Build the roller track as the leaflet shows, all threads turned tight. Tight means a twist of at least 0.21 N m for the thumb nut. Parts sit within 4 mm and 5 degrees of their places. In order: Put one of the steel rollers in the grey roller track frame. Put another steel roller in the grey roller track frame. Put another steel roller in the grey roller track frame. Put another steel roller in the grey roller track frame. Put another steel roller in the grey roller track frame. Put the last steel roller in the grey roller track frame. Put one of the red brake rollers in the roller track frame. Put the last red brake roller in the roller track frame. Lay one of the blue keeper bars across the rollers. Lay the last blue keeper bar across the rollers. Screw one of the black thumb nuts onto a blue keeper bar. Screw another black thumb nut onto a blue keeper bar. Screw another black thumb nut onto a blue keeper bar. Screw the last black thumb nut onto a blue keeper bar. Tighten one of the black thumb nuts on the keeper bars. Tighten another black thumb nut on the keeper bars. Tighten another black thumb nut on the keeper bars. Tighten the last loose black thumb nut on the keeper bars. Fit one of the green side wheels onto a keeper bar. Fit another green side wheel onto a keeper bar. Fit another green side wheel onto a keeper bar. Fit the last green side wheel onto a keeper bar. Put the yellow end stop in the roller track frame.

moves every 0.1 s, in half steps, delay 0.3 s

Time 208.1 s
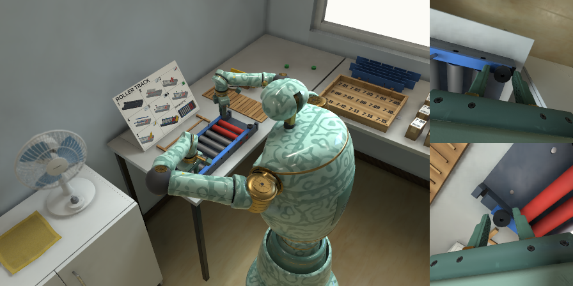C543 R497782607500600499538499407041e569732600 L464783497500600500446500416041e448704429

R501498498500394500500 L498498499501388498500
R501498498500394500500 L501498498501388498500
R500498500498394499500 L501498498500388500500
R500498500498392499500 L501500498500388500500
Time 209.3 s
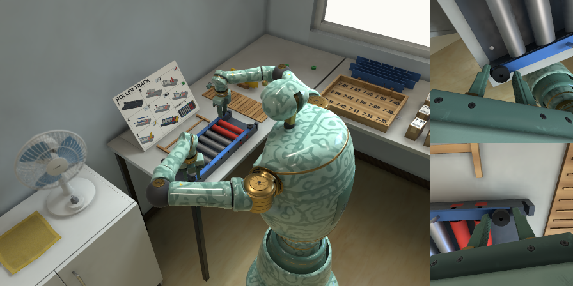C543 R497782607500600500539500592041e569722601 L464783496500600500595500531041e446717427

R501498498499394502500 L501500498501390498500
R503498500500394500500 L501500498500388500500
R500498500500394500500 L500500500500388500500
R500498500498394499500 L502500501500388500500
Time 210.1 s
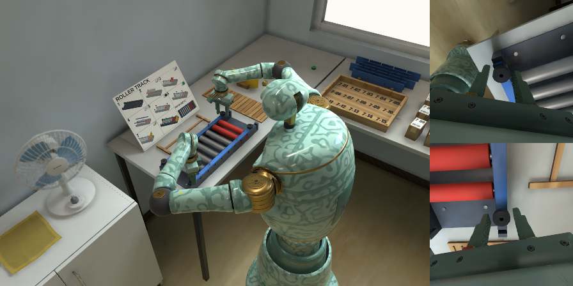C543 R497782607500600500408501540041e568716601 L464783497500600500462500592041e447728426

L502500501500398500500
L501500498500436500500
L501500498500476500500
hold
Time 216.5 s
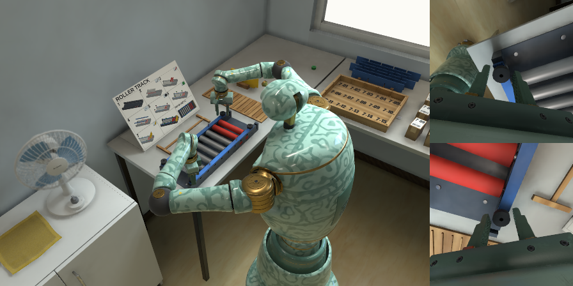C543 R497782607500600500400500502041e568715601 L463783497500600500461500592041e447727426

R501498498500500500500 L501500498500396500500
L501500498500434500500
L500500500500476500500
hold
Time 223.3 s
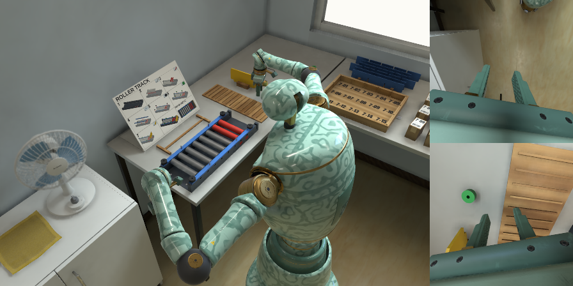C543 R548781650500600499467499406043e603728603 L445758429499600501559501419041e476717364

R523504520
hold
hold
hold
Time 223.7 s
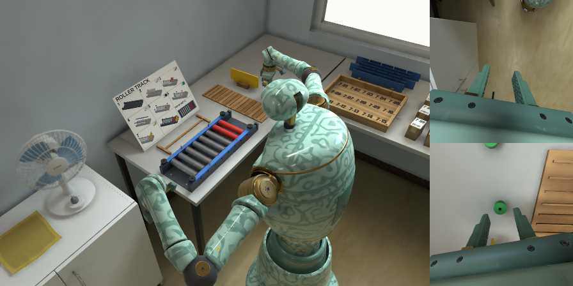C543 R563784662499600499457498410043e604728603 L443757420500600500567500426041e481721361

R496518499503498500500 L500500500
R493536499504498498500
R494544498503498500500
R498540499
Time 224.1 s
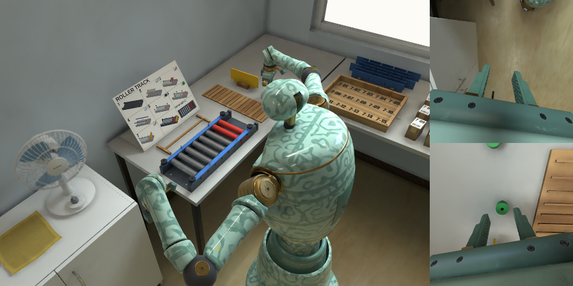C543 R562784663500600499457499410043e603728603 L443757420500600500567500426041e480721361

R501532498
R500524500
R500514500
hold
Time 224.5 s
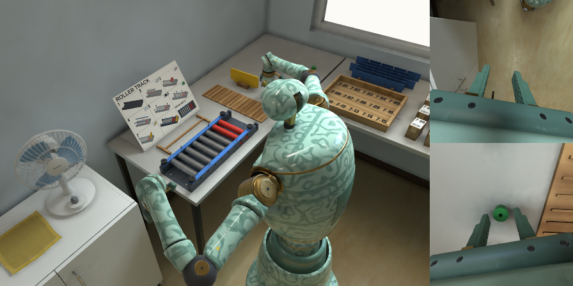C543 R561793662500600501458501409043e603731603 L443757420500600500567500426041e480721361

hold
hold
hold
R501500498500500500460
R501500498500500500460
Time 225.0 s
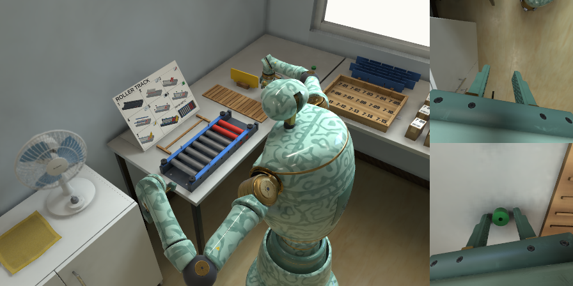C543 R561796663500600501458501409043e602733603 L443757420500600500567500426041e480721361

R500498500500500500462
R500498500
R500494500
R500472500
R498442499
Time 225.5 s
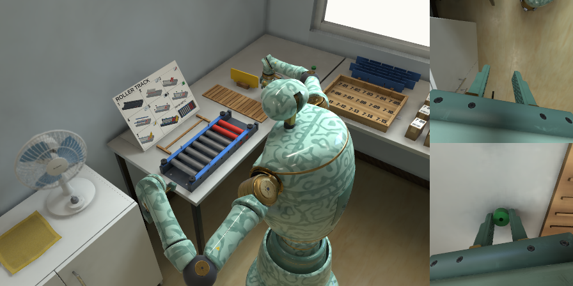C543 R561796662500600501458501409027e602733603 L443757420500600500567500426041e480721361

R492414491500498500500
R480400480500496500500
R457422454498492499500
R433454430498488499500
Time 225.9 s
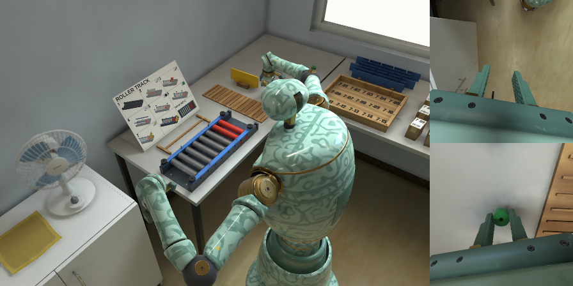C543 R561790663500600501459501409027e603730603 L443757420500600500567500426041e480721361

R415480417498484499500
R412492412499482502500
R411498409499482502500
R410500410499482502500
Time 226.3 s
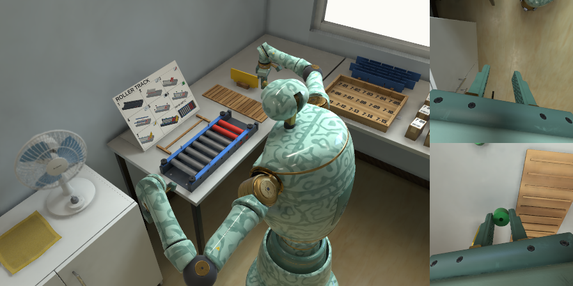C543 R553774654500600501464501407027e605725603 L443757420500600500567500426041e480721361

R410500410497484500500
R412500412497484500500
R413500410500482500500
R413500410500482500500
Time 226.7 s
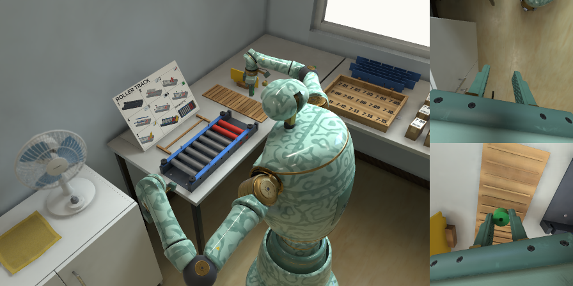C543 R534773635500600501476501403027e599727604 L443757420500600500567500426041e480721361

R413498410499484502500
R412498412499484502500
R413498413499484502500
R413498413499482502500
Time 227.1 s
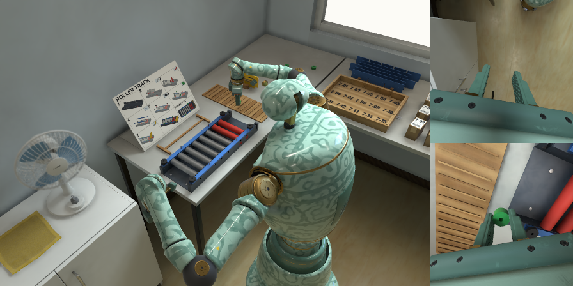C543 R515773616501600501489501401027e585729604 L443757420500600500567500426041e480721361

R414498411499482502500
R414498411500484500500
R413498413500484500500
R413498413499482502500
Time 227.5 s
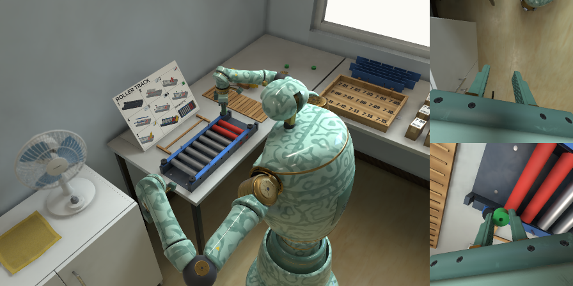C543 R496772598500600500501500400027e568731600 L443757420500600500567500426041e480721361

R414498411499482502500
R414498411500484503500e415482434
R413498413502484501500e417476424
R415496414500482503500
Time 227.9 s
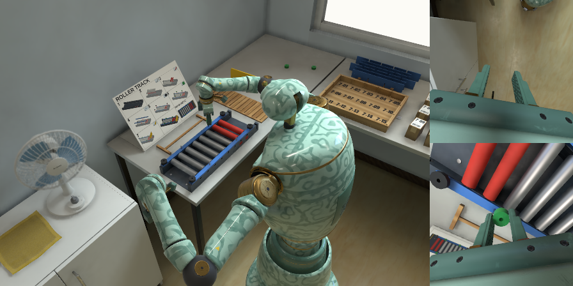C543 R480772581501600500512500401027e548730591 L443757420500600500567500426041e480721361

R416498415499482502500
R423500420499484502500
R436498433500488500500
R451498452500492503500
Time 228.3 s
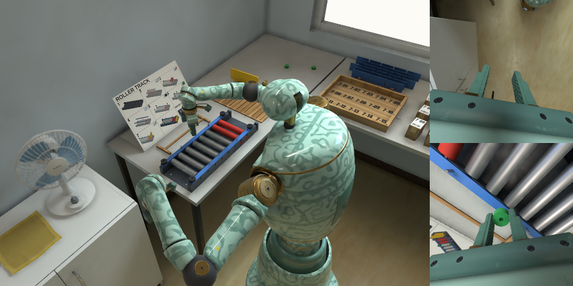C543 R459772560501600501526500403027e529726574 L443757420500600500567500426041e480721361

R474498475500494503500
hold
R499500502
hold
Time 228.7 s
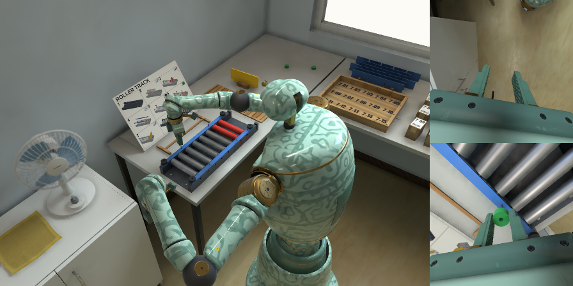C543 R445772546501600500534500406027e517722552 L443757420500600500567500426041e480721361

hold
R512512507
R523524513e518516549
R519526512
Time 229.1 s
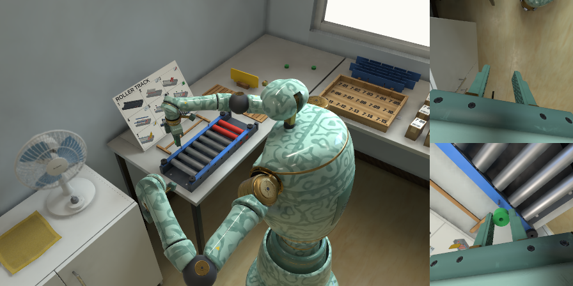C543 R444772545500600500536500407027e516721549 L443757420500600500567500426041e480721361

R508520503
R501516498
R501516498
R502516501
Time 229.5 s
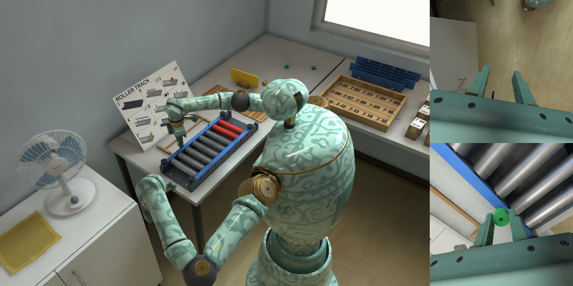C543 R447776547500600500536500407027e519724556 L443757420500600500567500426041e480721361

R500516500
R500514500
R501510498
hold
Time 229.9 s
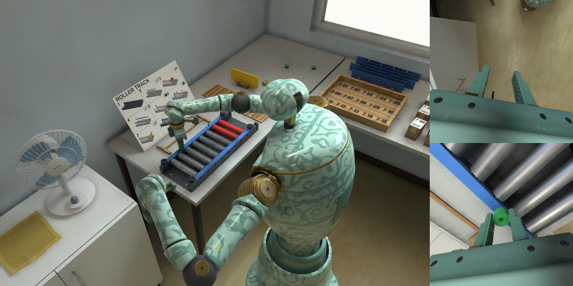C543 R447780547500600500536500407027e519726555 L443757420500600500567500426041e480721361

hold
hold
R500498500500500500517
hold
